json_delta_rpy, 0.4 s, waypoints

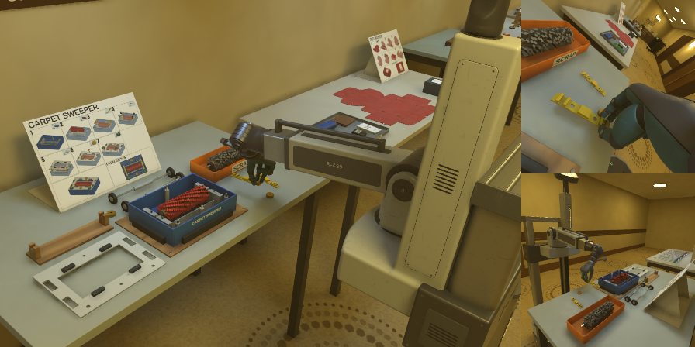R 602 -96 80, 1 0 -100, 1 -100 0, 12, tips 15 34 122, 24 61 122, 6 62 122, -8 28 65, -17 31 56. Base. Camera -285 1101 912, 52 -71 -48, -78 -62 8

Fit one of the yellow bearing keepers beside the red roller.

{"arm": {"position": {"x": 15.9, "y": 92.8, "z": 35.0}, "rotation": {"roll": -0.2, "pitch": -0.6, "yaw": -1.3}, "grip": 0.00, "thumb": {"thumb_x": 1.0, "thumb_y": 12.1, "thumb_z": -4.0}, "index": {"index_x": -1.0, "index_y": -5.9, "index_z": -0.9}, "middle": {"middle_x": 0.0, "middle_y": -6.0, "middle_z": -2.0}, "ring": {"ring_x": 0.0, "ring_y": 1.0, "ring_z": -2.0}, "little": {"little_x": 0.5, "little_y": 0.1, "little_z": 0.7}}, "base": {"forward": 0.0, "left": -0.2, "turn_left": 0.0}}
